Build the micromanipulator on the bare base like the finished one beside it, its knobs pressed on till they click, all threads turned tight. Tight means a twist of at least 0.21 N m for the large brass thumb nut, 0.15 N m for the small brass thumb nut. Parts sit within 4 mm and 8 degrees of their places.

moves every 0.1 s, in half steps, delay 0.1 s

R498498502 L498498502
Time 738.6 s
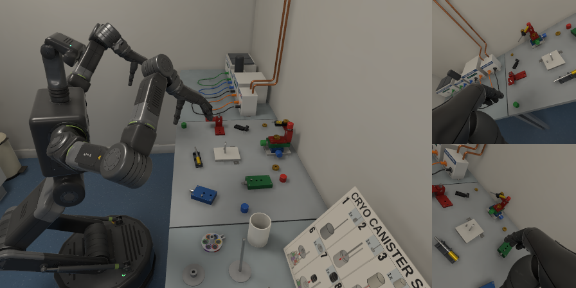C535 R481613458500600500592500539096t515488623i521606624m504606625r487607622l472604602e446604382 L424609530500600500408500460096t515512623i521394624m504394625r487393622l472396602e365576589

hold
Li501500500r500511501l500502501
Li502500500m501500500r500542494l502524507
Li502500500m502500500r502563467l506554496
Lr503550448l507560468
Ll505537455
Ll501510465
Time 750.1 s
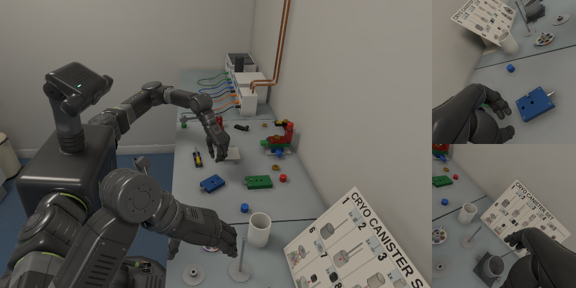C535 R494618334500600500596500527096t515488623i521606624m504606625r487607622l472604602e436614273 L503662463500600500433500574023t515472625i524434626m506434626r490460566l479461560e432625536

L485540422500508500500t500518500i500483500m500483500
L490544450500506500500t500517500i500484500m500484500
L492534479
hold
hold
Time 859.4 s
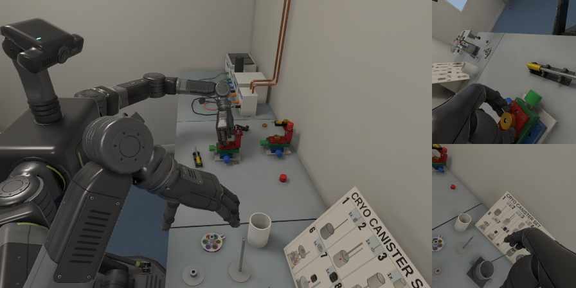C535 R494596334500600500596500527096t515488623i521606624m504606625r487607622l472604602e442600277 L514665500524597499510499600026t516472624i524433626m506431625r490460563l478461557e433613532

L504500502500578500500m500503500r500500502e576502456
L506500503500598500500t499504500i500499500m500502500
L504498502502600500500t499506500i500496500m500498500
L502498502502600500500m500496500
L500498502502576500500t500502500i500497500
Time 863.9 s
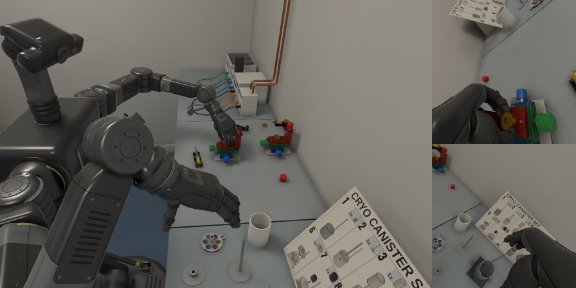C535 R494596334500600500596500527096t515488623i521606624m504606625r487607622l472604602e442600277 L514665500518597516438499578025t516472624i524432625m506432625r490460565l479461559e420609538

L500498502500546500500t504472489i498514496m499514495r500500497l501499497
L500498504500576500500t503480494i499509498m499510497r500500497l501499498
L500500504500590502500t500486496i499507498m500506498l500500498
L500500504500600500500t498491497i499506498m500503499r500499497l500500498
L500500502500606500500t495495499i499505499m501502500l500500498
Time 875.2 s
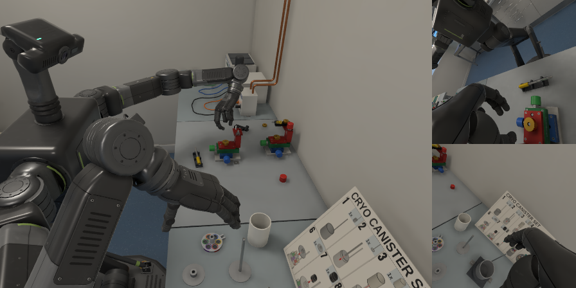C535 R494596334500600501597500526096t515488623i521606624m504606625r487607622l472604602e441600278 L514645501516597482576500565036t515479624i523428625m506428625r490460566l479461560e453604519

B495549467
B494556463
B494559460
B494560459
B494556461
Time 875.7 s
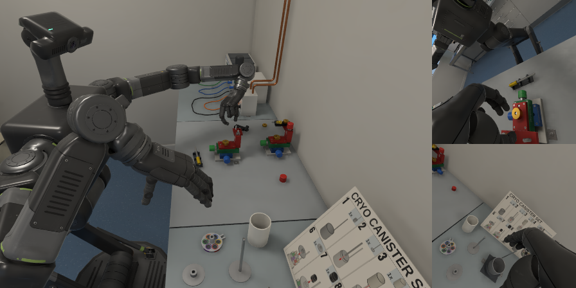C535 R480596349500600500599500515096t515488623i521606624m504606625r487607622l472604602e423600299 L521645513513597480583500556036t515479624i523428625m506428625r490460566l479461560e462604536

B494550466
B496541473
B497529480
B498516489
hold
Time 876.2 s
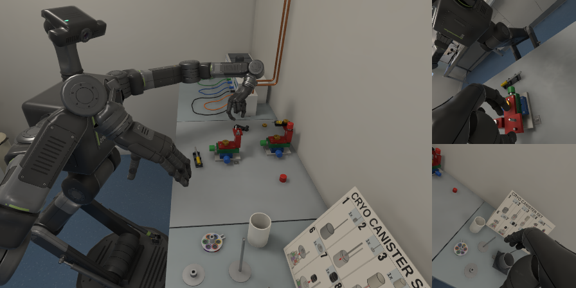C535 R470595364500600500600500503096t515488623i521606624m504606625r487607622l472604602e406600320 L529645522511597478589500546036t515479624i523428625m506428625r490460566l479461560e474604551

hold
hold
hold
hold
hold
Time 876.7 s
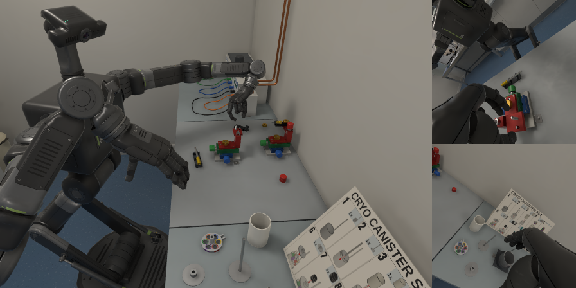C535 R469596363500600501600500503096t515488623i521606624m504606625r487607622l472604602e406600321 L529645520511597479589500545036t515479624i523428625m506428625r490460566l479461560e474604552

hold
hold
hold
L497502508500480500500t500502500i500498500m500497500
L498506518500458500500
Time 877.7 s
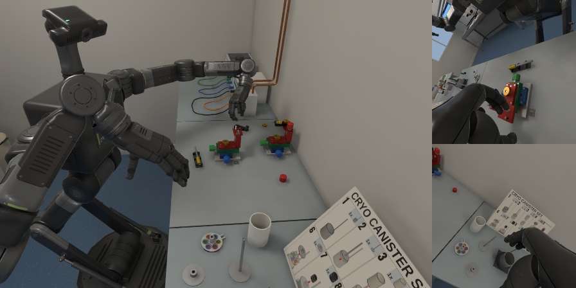C535 R469596364500600500600500503096t515488623i521606624m504606625r487607622l472604602e406600321 L530648527518597487559500581040t515480624i523426625m506425625r490460566l479461560e465607565

L501512526500432502500
L501510526500432500500
L501512526500432500500
L501512524500432502500
L503512525500432502500
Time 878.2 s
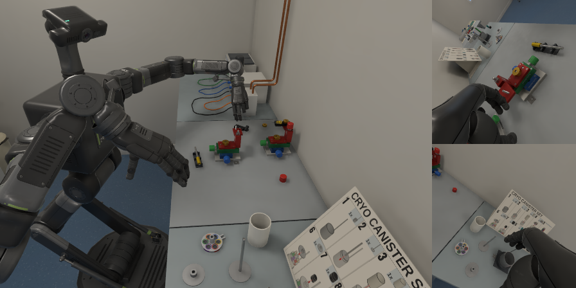C535 R469596364500600500600500503096t515488623i521606624m504606625r487607622l472604602e406600321 L531651534521598500503500600040t515480624i523426625m506425625r490460566l479461560e451607577

L503510527498432502500
L503510527498432502500
L503512527498432502500
L503512525500432500500
L503512525500432500500
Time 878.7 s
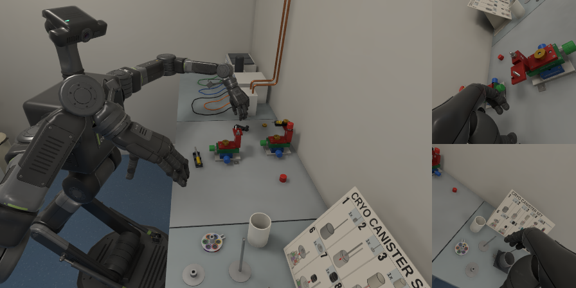C535 R469596364500600500600500503096t515488623i521606624m504606625r487607622l472604602e406600321 L532654540517598510451500587040t515480624i523426625m506425625r490460566l479461560e441607583

L505510525498432502500
L505512525498430502500e494494503
L505512525498432500500e500494500
L505512525498430500500
L505514527498430502500
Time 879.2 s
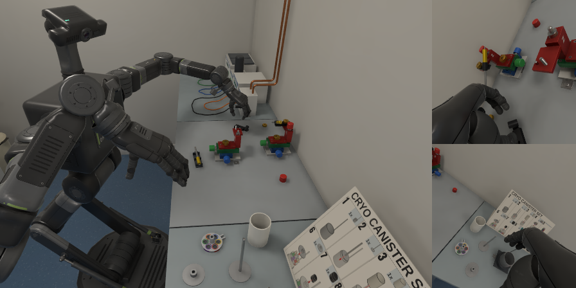C535 R469596364500600500600500503096t515488623i521606624m504606625r487607622l472604602e405600321 L533658548507598517408500540040t515480624i523426625m506425625r490460566l479461560e437606585

L505512527498432500500
L507512527498432500500
L505514527498432500500
L505516527498430500500
L505516527498432500500
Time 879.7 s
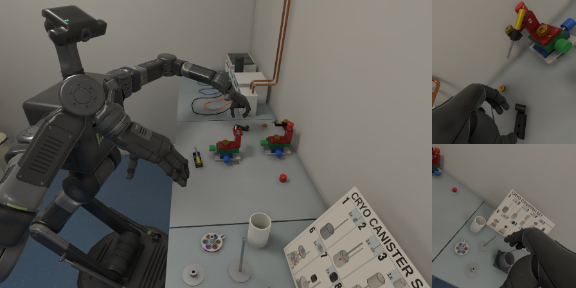C535 R469596364500600500600500503096t515488623i521606624m504606625r487607622l472604602e405600321 L534662555497599516402500482040t515480624i523426625m506425625r490460566l479461560e442607582

L503516525498432500500e539502476
L503518523500432500500
L504518521500434498500
L501526512500444498500
L499526506500458498500
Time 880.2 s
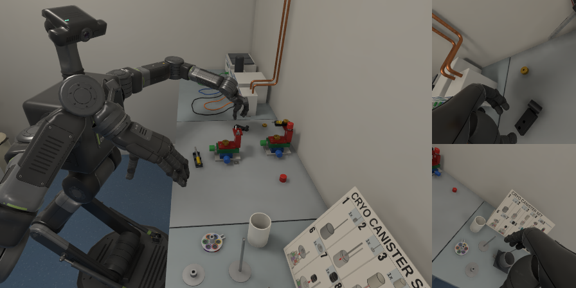C535 R469596364500600500600500503096t515488623i521606624m504606625r487607622l472604602e405600321 L534667561490599510429500430040t515480624i523426625m506425625r490460566l479461560e452609576

L498520502500478500500
hold
hold
L498498498500500500500
hold
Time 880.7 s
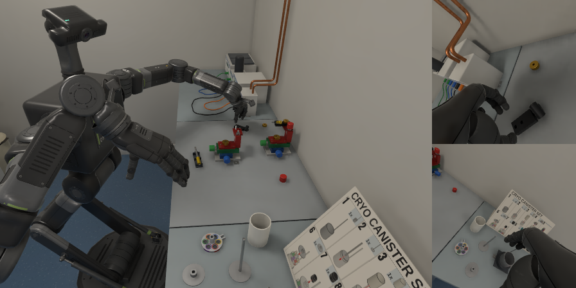C535 R469596364500600500600500503096t515488623i521606624m504606625r487607622l472604602e405600321 L534671562489599508444500417040t515480624i523426625m506425625r490460566l479461560e456611573

hold
hold
L500522500
L502546500
L500554502
L500542502
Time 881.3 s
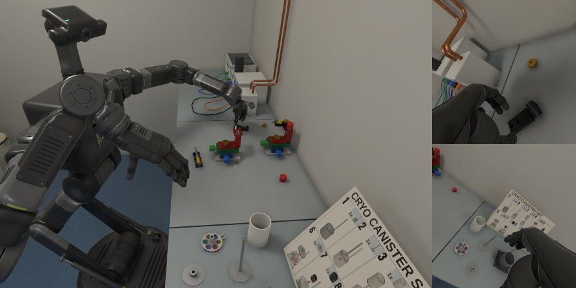C535 R469596364500600500600500503096t515488623i521606624m504606625r487607622l472604602e405600321 L535675561488599508444500417040t515480624i523426625m506425625r490460566l479461560e456613572

L498522500
L498508498
hold
Lt500497500i500502500m500503500
Lt500491500i500508500m500508500
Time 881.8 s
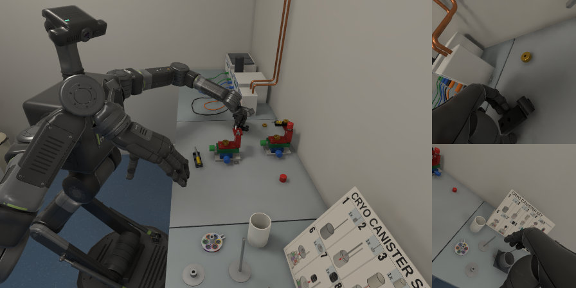C535 R469596364500600500600500503096t515488623i521606624m504606625r487607622l472604602e405600321 L535681561489599508444500417040t515480624i523426625m506426625r490460566l479461560e457615572

Lt500488500i500512500m500512500
Lt500489500i500512500m500512500
Lt500498499i500501499m500501499
Lt501489496i499502498m500503497r500500498l500499498
Lt502480493i499506497m500506496r500500497l501500497
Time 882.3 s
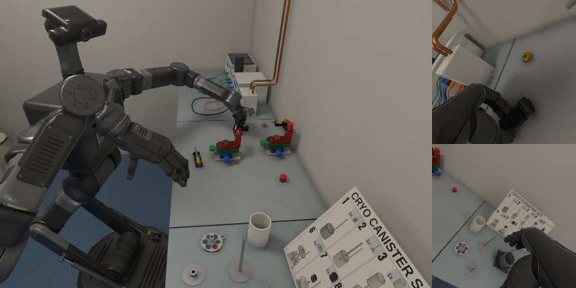C535 R469596364500600500600500503096t515488623i521606624m504606625r487607622l472604602e405600321 L535681561489599508444500417023t515473625i524435626m506435626r490460566l479461560e457615572

Lt502479493i499509497m500509496r500500497l501499497
Li499511497m499511496r500500497l501499497
Lr500500497
Lr500500497l500500498
Lr500500497l500500498
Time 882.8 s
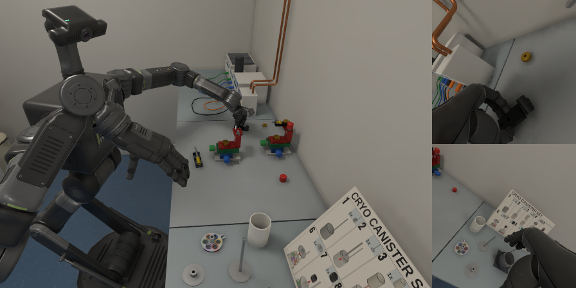C535 R470596364500600500600500503096t515488623i521606624m504606625r487607622l472604602e405600321 L535681561489599508444500417021t515470624i524435625m506435624r490460561l479460555e457615572

hold
Lm500509497r500499497l500499498
hold
hold
L500496500m500510496r499499499l500499499
hold
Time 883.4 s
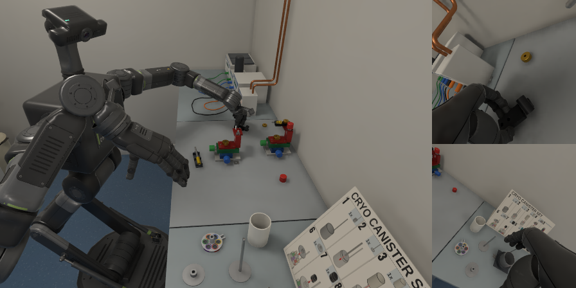C535 R470596364500600500600500503096t515488623i521606624m504606625r487607622l472604602e405600321 L535681561489599508444500417021t515470624i524435625m506435625r490459557l478459552e457615572

hold
Lr500498499
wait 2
L498476500500514500500
L498454498500530500500e479474522
L497438494500550500500
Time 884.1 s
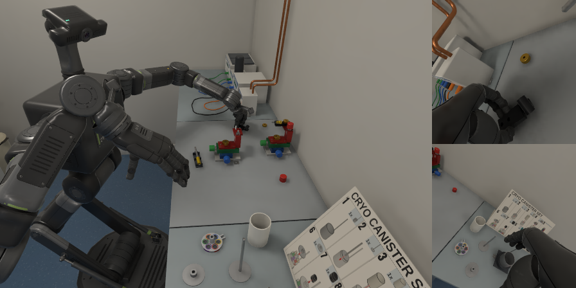C535 R470596364500600500600500503096t515488623i521606624m504606625r487607622l472604602e405600321 L535679561489599509439500421021t515470624i524435625m507435625r490457556l478458551e456614572

L495436487498562500500
L492436479498570500500
L493440471500570500500
L492446463500570500500
L493450457500570500500
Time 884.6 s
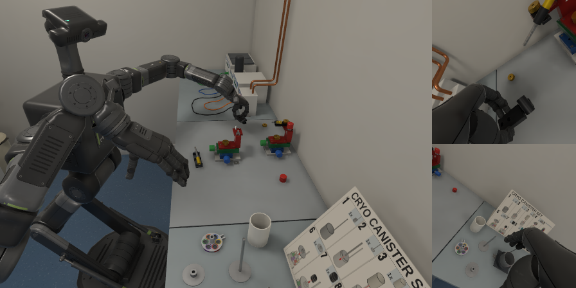C535 R469596364500600500600500503096t515488623i521606624m504606625r487607622l472604602e406600321 L534665558494599513409500459021t515470624i524435625m507435625r490457556l478458551e446608580

L490456450500570500500
L490460446498570500500
L488464444498572500500
L490468445500572500500
L489472442500572500500
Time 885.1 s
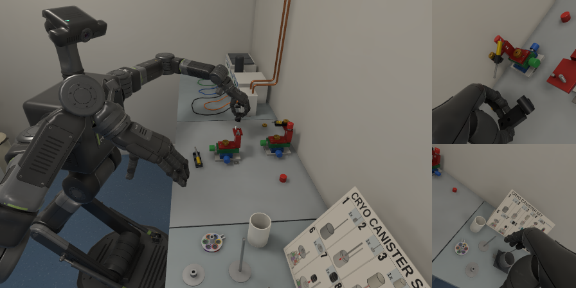C535 R469596364500600500600500503096t515488623i521606624m504606625r487607622l472604602e406600321 L532654544503599513403500525021t515470624i524435625m507435625r490457556l478458551e440606584

L491472441500570500500e511490495
L489474440500570500500
L491474441500570500500
L489476440500572500500
L491476441500570500500
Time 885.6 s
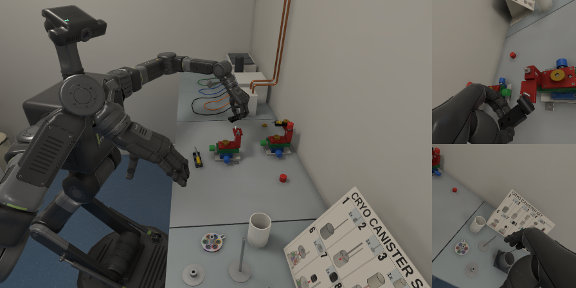C535 R469596364500600500600500503096t515488623i521606624m504606625r487607622l472604602e405600321 L530648529510599510435499576021t515470624i524435625m507435625r490457556l478458551e443604582

L491480441500570500500
L491486443500568500500
L493504457498558500500
L495522475500542500500e524508481
L497520492500522500500e511502491
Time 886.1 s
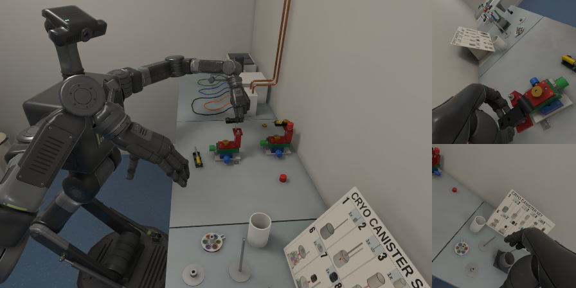C535 R470596364500600500600500503096t515488623i521606624m504606625r487607622l472604602e405600321 L528646516514599502485500599021t515470624i524435625m507435625r490457556l478458551e453606575

L496508500500508500500
hold
L498496500
hold
L500502500500500502500
L500508502500500504500
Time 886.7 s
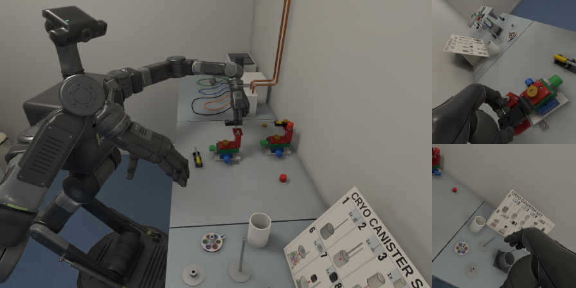C535 R469596364500600500600500503096t515488623i521606624m504606625r487607622l472604602e406600321 L528648515514599501492500600021t515470624i524435625m507435625r490457556l478458551e455606574

L500512502500500504500
L500510500
L498508500
L498508500
L498506500
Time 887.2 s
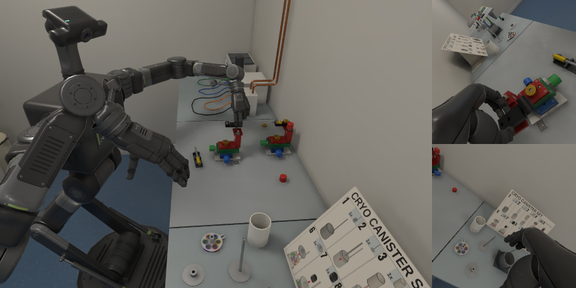C535 R470596364500600500600500503096t515488623i521606624m504606625r487607622l472604602e406600321 L528651515512599501492500600021t515470624i524435625m507435625r490457556l478458551e456607573

L498502500
hold
hold
hold
L500504500
L500512500
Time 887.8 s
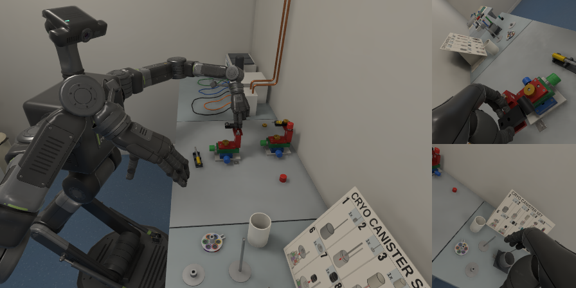C535 R470596364500600500600500503096t515488623i521606624m504606625r487607622l472604602e406600321 L528652515512599501492500600021t515470624i524435625m507435625r490457556l478458551e455607574

L498518500
L498518500
L498512500500498502500
hold
L498498500500500500500
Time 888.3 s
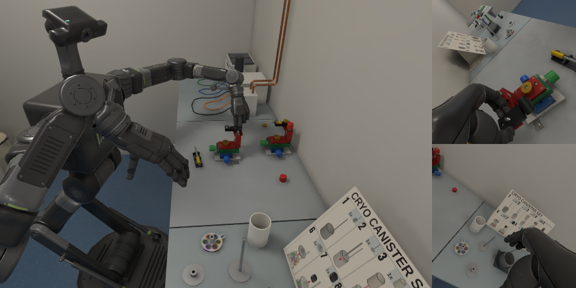C535 R469596364500600500600500503096t515488623i521606624m504606625r487607622l472604602e406600321 L528656515511599501491500600021t515470624i524435625m507435625r490457556l478458551e455609574

hold
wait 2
Lt502485495i499507498m499508497
L500498498t501495499i500502499m500503499
Lt500501500i500499500m500499500
Lt500501500i500499500
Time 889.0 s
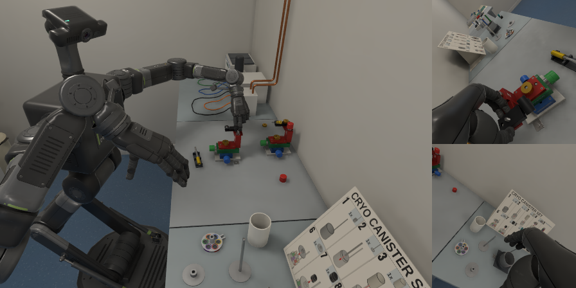C535 R469596364500600500600500503096t515488623i521606624m504606625r487607622l472604602e406600321 L528656515511599501491500600022t515471624i524435625m506435625r490457556l478458551e455609574

Lt500501500i500498500m500498500
Lt500502500i500497500m500497500
Lm500497500
L498498500t500502500i500499500
Lt500501500
hold
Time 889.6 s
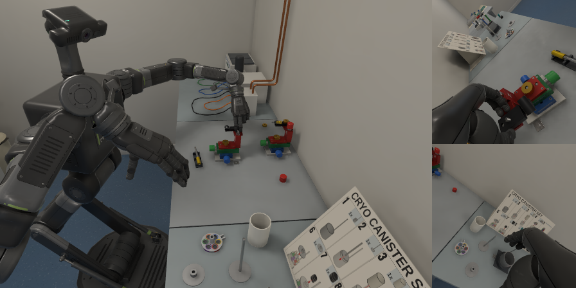C535 R469596364500600500600500503096t515488623i521606624m504606625r487607622l472604602e406600321 L528656515511599501491500600029t515475624i524431625m507431625r490457556l478458551e456609573

Lt500501500r500501502l500501501
Li500499500m500499500r500504504l501503503
Lt500501500r500503504
Lt500501500r500502503l501502503
L496482500500494500500t500504500i500497500m500497500r500500502
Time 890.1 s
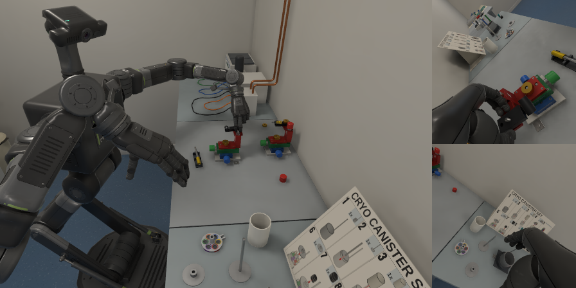C535 R469596364500600500600500503096t515488623i521606624m504606625r487607622l472604602e406600321 L528656515511599501491500600031t515476624i524430625m507430625r490460559l479461554e456609573

L494454499500486500500i500497501r500500502l500500502
L506440515500470502500r500500502
L530452540500452504500r500500502l500500502
L553476565498436504500r500500502
L564500574498432504500r500500502l501500502e493488505
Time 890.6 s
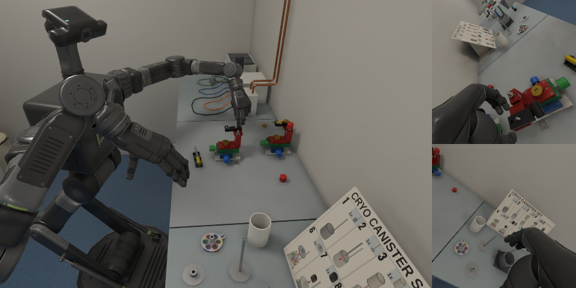C535 R469596364500600500600500503096t515488623i521606624m504606625r487607622l472604602e406600321 L530647518509600503472500596038t515479624i524427626m507427625r490460563l478461557e454606575

L565516578498430504500r500500502
L565520578500430502500r500500502
L565522578498430502500l500500501
L566522576498432502500
L565526578498432502500
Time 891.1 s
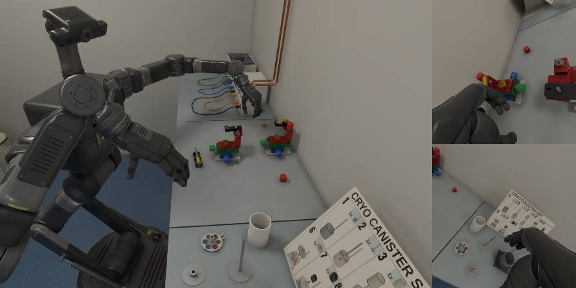C535 R469596364500600500600500503096t515488623i521606624m504606625r487607622l472604602e406600321 L547650538504600505422500563038t515480624i524427626m507427625r490460566l479461559e454605575

L566526576498432500500
L566530576498430500500
L564536576498430500500e545502459
L558548569498430500500
L550560558498430498500
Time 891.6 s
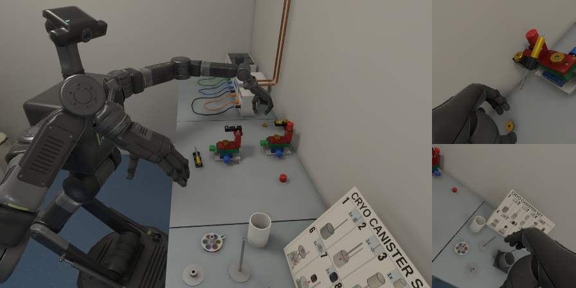C535 R470596364500600500600500503096t515488623i521606624m504606625r487607622l472604602e406600321 L563657557499600502400499507038t515480624i524427626m507427625r490460566l479461559e462606568

L536572540498438500500
L518570522498454500500
L505554507500470498500
L498526502
hold
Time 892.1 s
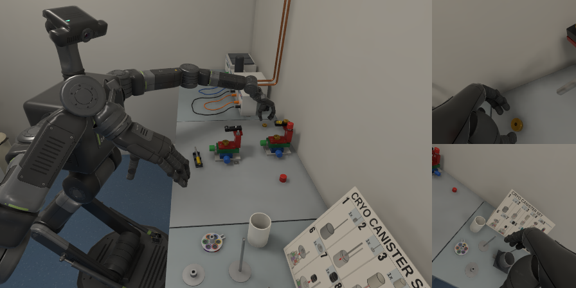C535 R470596364500600500600500503096t515488623i521606624m504606625r487607622l472604602e406600321 L571673567500600500408499462038t515480624i524427626m507427625r490460566l479461559e470612557

L498498500500500500500
hold
hold
hold
hold
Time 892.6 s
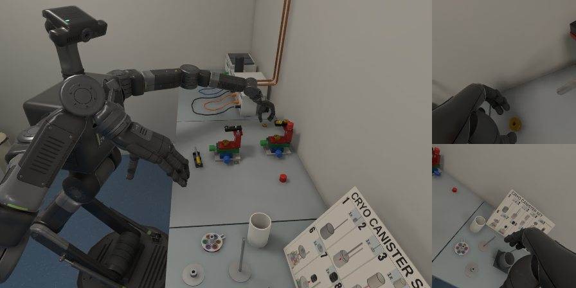C535 R470596364500600500600500503096t515488623i521606624m504606625r487607622l472604602e406600321 L571674567500600500408500460038t515480624i524427626m507427625r490460566l479461559e471612557

L496514500
L496530500
L496536498
L498528500
L498514500
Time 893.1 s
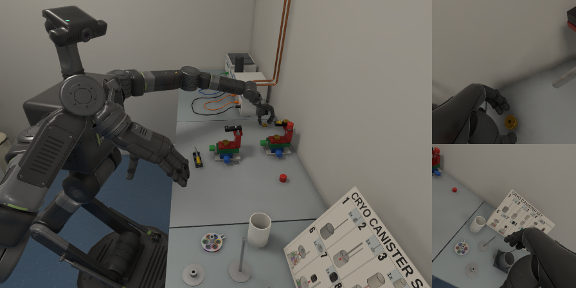C535 R470596364500600500600500503096t515488623i521606624m504606625r487607622l472604602e406600321 L571679566500600500408500460038t515480624i524427626m507427625r490460566l479461559e471615556

L498504500
hold
Lt500498501i500504500m500502501
Lt500493501i500510500m500508501
Lt500489500i500513499m500512500
